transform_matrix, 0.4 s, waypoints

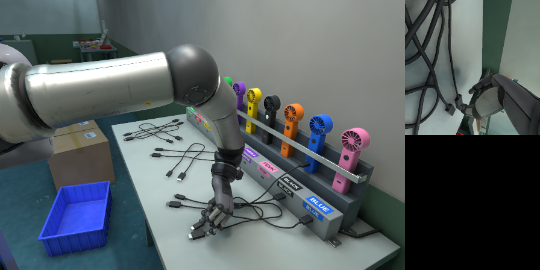R 393 -204 830, -63 10 -77, -15 -99 0, 15, tips 13 20 104, 13 59 105, 6 36 62, -8 34 55. Base. Camera 170 -573 1269, 45 78 -43, 87 -49 1
matrix: 0.758 -0.152 -0.635 0.393 -0.116 -0.988 0.099 -0.204 -0.642 -0.001 -0.766 0.830; gripper: 0.015; thumb: 0.013 0.020 0.104; index: 0.013 0.059 0.105; middle: 0.006 0.036 0.062; ring: -0.008 0.034 0.055
base: 0.000 0.000 0.000

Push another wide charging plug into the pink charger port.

matrix: 0.758 -0.151 -0.634 0.386 -0.115 -0.988 0.098 -0.204 -0.642 -0.001 -0.767 0.812; gripper: 0.017; thumb: 0.013 0.019 0.104; index: 0.013 0.061 0.105; ring: -0.008 0.033 0.055
